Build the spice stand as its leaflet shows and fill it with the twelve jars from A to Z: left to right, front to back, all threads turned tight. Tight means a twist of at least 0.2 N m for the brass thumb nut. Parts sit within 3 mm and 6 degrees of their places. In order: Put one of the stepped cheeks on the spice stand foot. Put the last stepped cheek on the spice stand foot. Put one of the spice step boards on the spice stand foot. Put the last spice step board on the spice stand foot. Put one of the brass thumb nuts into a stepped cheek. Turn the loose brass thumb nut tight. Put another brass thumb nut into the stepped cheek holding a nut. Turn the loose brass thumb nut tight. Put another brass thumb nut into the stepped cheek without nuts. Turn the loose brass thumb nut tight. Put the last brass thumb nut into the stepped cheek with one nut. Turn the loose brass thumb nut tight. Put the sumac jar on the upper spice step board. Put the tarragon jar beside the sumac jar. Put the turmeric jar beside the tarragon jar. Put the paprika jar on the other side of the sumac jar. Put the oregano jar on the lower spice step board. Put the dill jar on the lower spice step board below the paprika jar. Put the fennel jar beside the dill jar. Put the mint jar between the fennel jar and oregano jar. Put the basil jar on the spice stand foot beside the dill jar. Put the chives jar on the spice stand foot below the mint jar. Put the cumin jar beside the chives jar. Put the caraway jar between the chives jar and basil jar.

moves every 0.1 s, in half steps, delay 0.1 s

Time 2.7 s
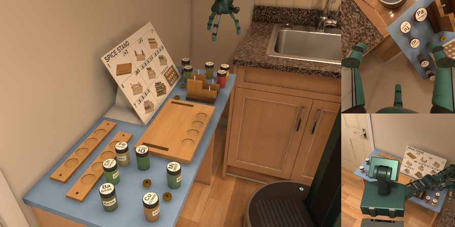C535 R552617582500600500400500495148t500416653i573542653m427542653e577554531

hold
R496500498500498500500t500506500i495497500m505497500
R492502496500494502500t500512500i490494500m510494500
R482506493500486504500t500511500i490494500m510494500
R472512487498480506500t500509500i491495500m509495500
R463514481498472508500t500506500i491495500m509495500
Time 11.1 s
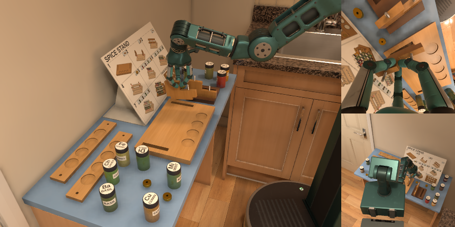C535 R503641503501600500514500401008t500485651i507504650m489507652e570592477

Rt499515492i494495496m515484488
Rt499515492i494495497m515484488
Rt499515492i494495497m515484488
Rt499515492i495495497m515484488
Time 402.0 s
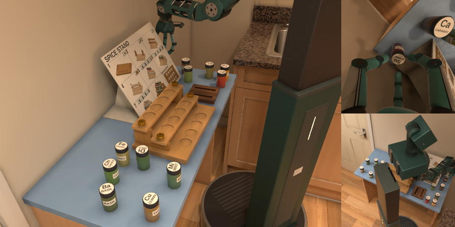C535 R484644594490599491495490401051t500466652i529517653m471517652e541578542

R495542496
R497538497
R498524499
R500510500
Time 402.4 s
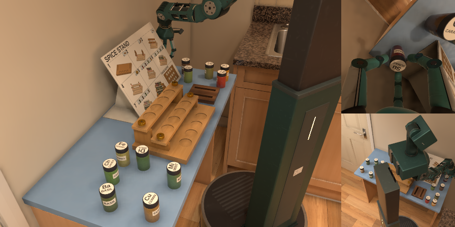C535 R483651594490599491495490401051t500466652i529517653m471517652e539576543

hold
hold
R500500500
hold
hold
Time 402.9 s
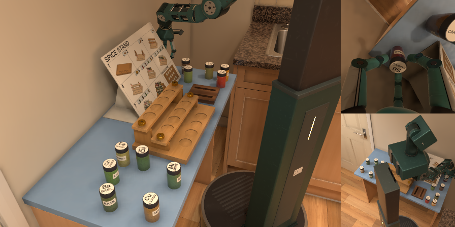C535 R484652594490599491495490401051t500466652i529517653m471517652e539576543

hold
R500500500500498500500t500502500i497498500m502499500
Rt500504500i495497500m504498500
hold
Rt500504501i495497500m504498500
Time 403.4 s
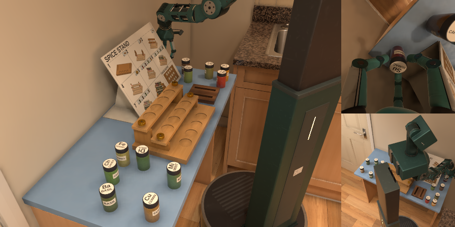C535 R484652594490599491496491401045t500469652i526515653m473515652e539576543

Rt500504501i495497500m504498500
R500498500t500504500i498499500m504498500
R500488500t500501500m501500500
R500472500t500505498i493496497m506497498
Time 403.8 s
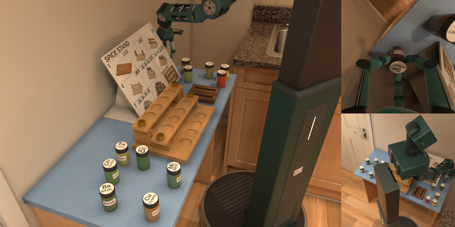C535 R484652594490599491496490401039t500472653i524514653m475514653e540577542

R499446502t500509496i488493494m511494495
R500422500i488493495
R501404498t500509497i488493495m512493495
R506398496498500499500t500510497i487492495m513493495
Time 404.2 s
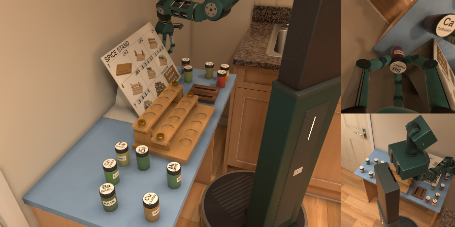C535 R483640594490599491496491401037t500473652i523513652m476514652e541579541

R519400493t500511496i485492494m514492494
R536412488
R558444478
R576472469
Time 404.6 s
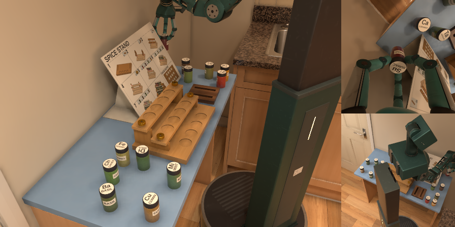C535 R488620592489599491496491401037t500473652i522513652m476514652e545582540

R573492448499496497500
R557498425501490498500
R534502401501486498500
R516502389498484499500
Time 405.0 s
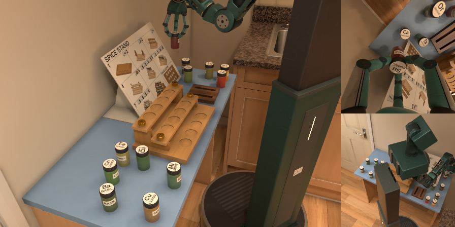C535 R501618580490599491500491400037t500473652i522513652m476514652e555590530

R499502383498482499500
R490504383498480499500
R483504384499480497500
R480502385499480497500
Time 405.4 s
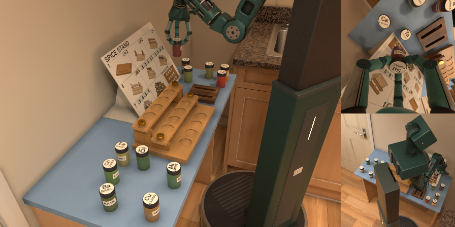C535 R501619556492599490513491401037t500473652i522513652m476514652e559594519

R477502386498480499500
R477502386497482501500
R477502386498482499500
R479500387500480500500
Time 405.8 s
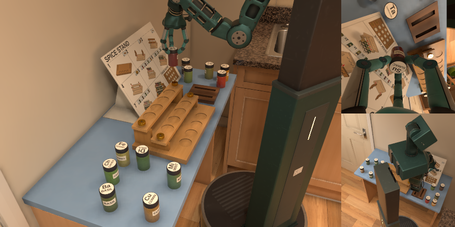C535 R496619532494599489526491404037t500473652i522513652m476514652e559595511

R479500387500480500500
R479502387497480501500
R477502386497480501500
R477500386497482501500
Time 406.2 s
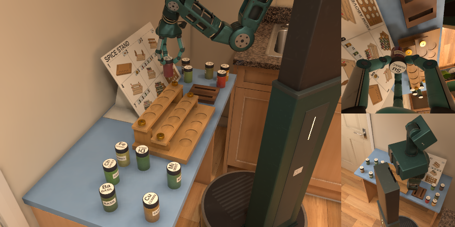C535 R491620509495599488539491409036t500473652i522513652m476514652e557594504

R477500386498482499500
R479500387498480499500
R480500390497480501500
R481502397497482501500
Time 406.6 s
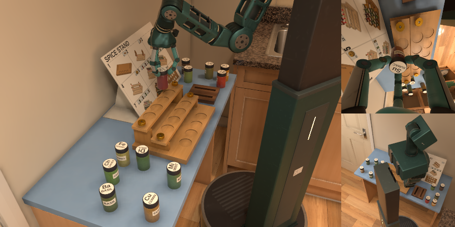C535 R486620485497599488552491415036t500473652i522513652m476514652e552591495

R485504414497486501500
R487508432497488501500
R491510456
R496510476500496500500
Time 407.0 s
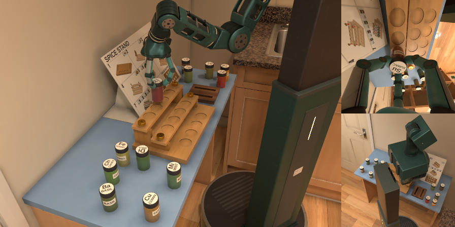C535 R483622469498599487560490420036t500473652i522513652m476514652e549589489

R500506491500498500500
hold
hold
hold
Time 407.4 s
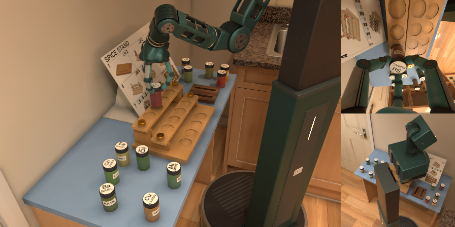C535 R482623467498599487561490421036t500473652i522513652m476514652e548589488

hold
R500500500i485493494
Ri485493494
Ri485493494
Ri485493493
Ri485493493
R500500500i485493493
R500506500i485493494m515493494
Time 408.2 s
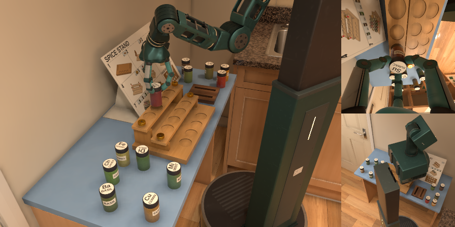C535 R482623467498599486561490421036t500473652i522513652m476514652e549589488

R499512502i485493494m515493494
R501516503503500499500i485493494m515493494
R502518501i485493494m515493494
R500516500i485493494m515493494
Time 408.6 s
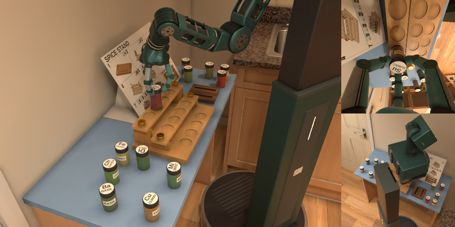C535 R482626467499599488560491421036t500473652i522513652m476514652e549589488

R500512500i485493493m515493493
R500506500t500510496i485493493m515493493
Ri485493494m515493494
Ri485493494m514493494
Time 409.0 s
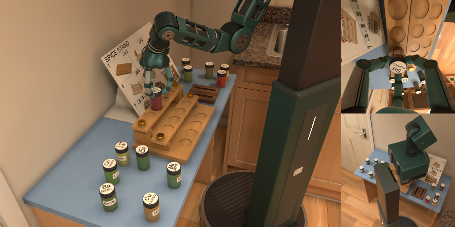C535 R482628467499599488560491421036t500473652i522513652m476514652e550589489

Ri485493494m514493494
R500500500i485493493m514493494
Ri485493493m514493494
Ri485493493m514493494
Ri485493494m514493494
Rt500508498i489495496m511495496
Rt500503499i496498499m504498499
Rt500499500i501500500m499500500
Rt500499500
R500500500t500498500i501501500m499501500
R500488500t500498500i502501500m498501500
R500476500t500496500i503502500m497502500
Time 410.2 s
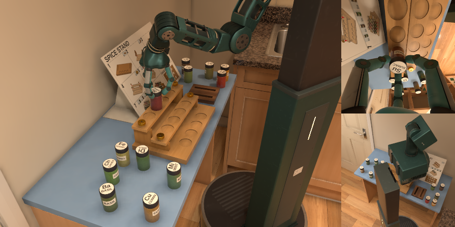C535 R482627467499599488561491421042t500471653i524514653m474515652e549589489

R500464500t500498500
R500464504t500498500i503502500m499501500
R506474520500502500500
R514486542501506498500
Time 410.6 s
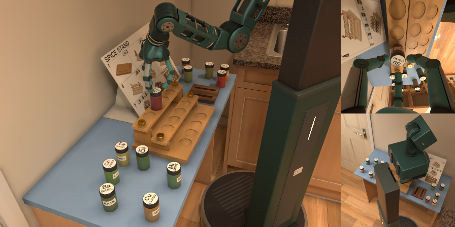C535 R483620468498599487560491421048t500468653i528516653m472516652e548588488

R522500567503512497500
R528508588503514497500
R531514600503516497500
R534516604505516498500
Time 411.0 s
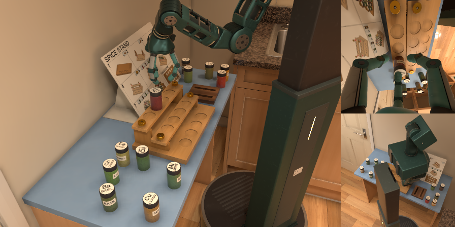C535 R488621485499599489552491415048t500468653i528516653m472516652e553592496

R534518604505516498500
R534520604505516498500
R533520605505518498500
R533518605505518498500
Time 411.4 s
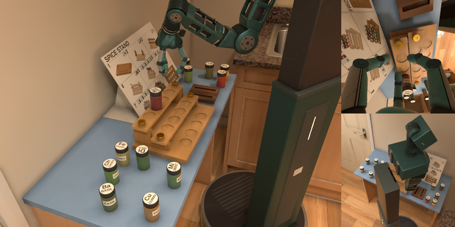C535 R495625506499600492542493409048t500468653i528516653m472516652e562596503

R534518604505518498500
R534518604505516498500
R534518604505516498500
R533518605505516498500
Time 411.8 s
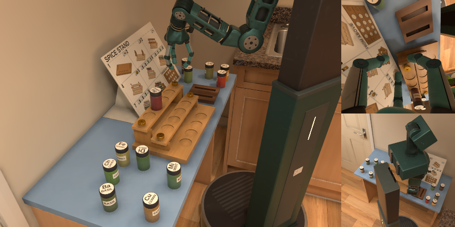C535 R503629528500600495530495405048t500468653i528516653m472516652e568598509

R533518605506516501500
R534520604506518501500
R532522598505516498500
R527526589505514498500
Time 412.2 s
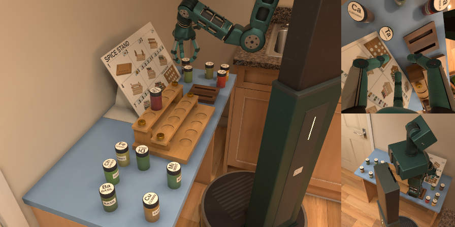C535 R509632546500600497520497402048t500468653i528516653m472516652e571598511

R520534571504512500500
R515540549504508500500
R508536526
R504526511502502501500
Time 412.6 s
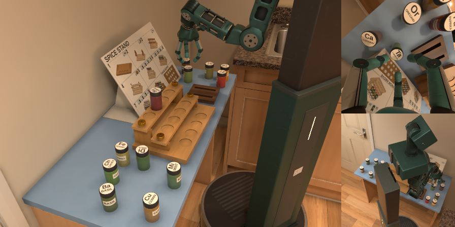C535 R514640560501600499513499401048t500468653i528516653m472516652e573598514

R501514503
hold
hold
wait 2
R500510500
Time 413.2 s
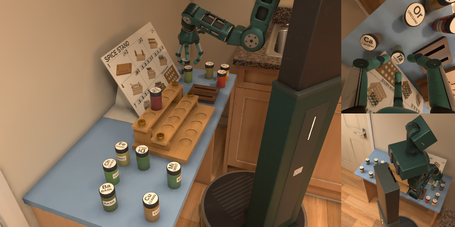C535 R514642560500600500512500401048t500468653i528516653m472516652e574598513

R500520500
R500534500
R498542499
R500538500
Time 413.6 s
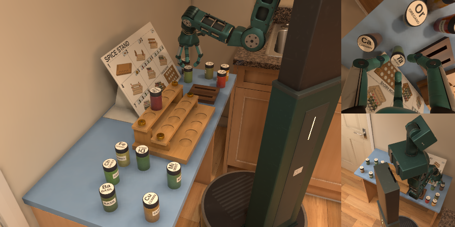C535 R514647560500600500512500401048t500468653i528516653m472516652e574598513

R500524500
R500510500
hold
hold
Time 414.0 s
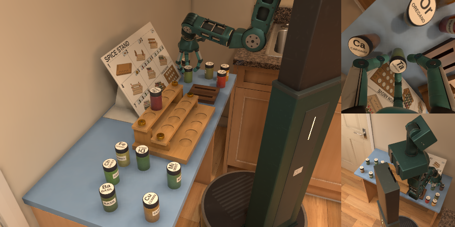C535 R514652560500600500512500401048t500468653i528516653m472516652e575598513

R500500500
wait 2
Rt500505500i495497500m504498500
hold
Rt500505500i495497500m504498500
Rt500505500i495497500m504498500
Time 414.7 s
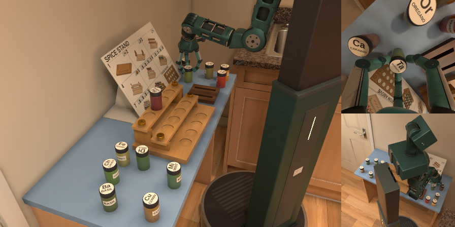C535 R514652560500600500512500401040t500472653i524514653m475514653e575598513

Rt500501500i498499500m501500500
R500498500500498500500t500505498i493496497m506497498
R497490497t500509496i488493494m511494495
R492480490500496500500t500512495i485491492m515492493
R478472472500490500500i486492494
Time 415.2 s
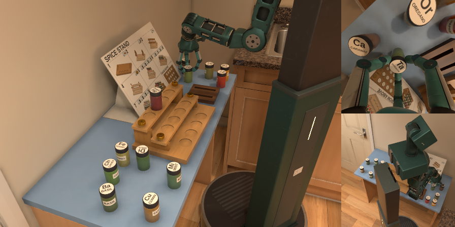C535 R514650560500600500513500401037t500473652i522513652m476514652e574598513

R465468455500480500500
R451462440500474500500
R443458428500468500500
R437454421500466500500
